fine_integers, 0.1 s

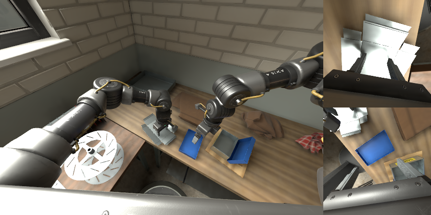R 399 -188 916, 2 2 -100, 69 -72 0, 110. L 485 18 774, 1 1 -100, -70 71 0, 60. Base. Head 3 49. Camera 127 4 1420, 66 3 -75, 5 -100 0
39948,-18824,91649,-29049,-11655,-443,11000,48517,1848,77360,-11795,28931,120,6026,0,0,0,512,8492

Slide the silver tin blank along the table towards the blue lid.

40001,-18858,91612,-29043,-11652,-430,11000,47973,1329,77744,-11856,29103,-37,6024,3,0,-2,504,8491
